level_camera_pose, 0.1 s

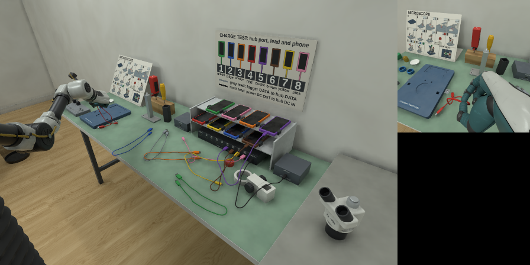R -538 508 1119, -41 83 38, 68 0 73, 0, tips 18 39 107, 19 51 108, 7 45 63, -10 42 56, -22 42 51. Base. Camera 1442, -2 52 85, 100 4 0
R366627530459583538568500573000t500500500i500500500m500500500r500500500l500500500 B500500500

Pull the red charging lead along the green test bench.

R365620536457580542570500572000t502512493i503489492l501499500
